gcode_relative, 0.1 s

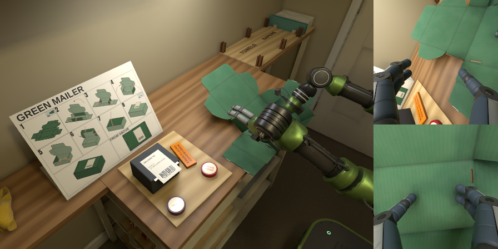R 567 -23 21, 35 -4 -94, 1 -100 5, 77, tips 0 -48 145, 12 46 147, -12 46 146. L 609 194 133, 79 -39 -47, -60 -36 -71, 94, tips 0 55 146, 12 -56 147, -12 -56 147. Base. Camera 317 808 720, 49 -54 -68, -74 -68 1

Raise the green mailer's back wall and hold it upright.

T1 G91 G1 X0.0 Y0.0 Z0.0 A0.0 B0.0 C0.0 S79.5
T2 G91 G1 X0.7 Y2.6 Z-1.6 A-3.3 B6.2 C8.0 S97.9
T2 M100 (thumb) 0.0 3.5 -0.8
T2 M100 (index) 0.0 -1.9 -1.0
T2 M100 (middle) 0.0 -3.1 -1.1
